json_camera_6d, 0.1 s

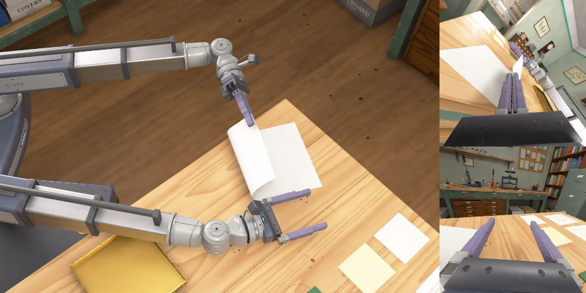R 217 146 1213, 94 -23 23, 32 79 -52, 80. L 81 -63 1359, 33 84 -43, -52 -22 -82, 2. Camera 1177, -1 -55 -84
{"right": {"position": [0.217, 0.146, 1.213], "rotation": [0.059, -0.567, -0.822, 0.322, 0.790, -0.522], "gripper": 0.080}, "left": {"position": [0.081, -0.063, 1.359], "rotation": [0.790, -0.492, -0.366, -0.520, -0.221, -0.825], "gripper": 0.002}}

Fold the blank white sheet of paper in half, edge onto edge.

{"right": {"position": [0.217, 0.146, 1.213], "rotation": [0.058, -0.566, -0.822, 0.322, 0.790, -0.521], "gripper": 0.080}, "left": {"position": [0.114, -0.065, 1.377], "rotation": [0.862, -0.448, -0.236, -0.370, -0.240, -0.897], "gripper": 0.000}}
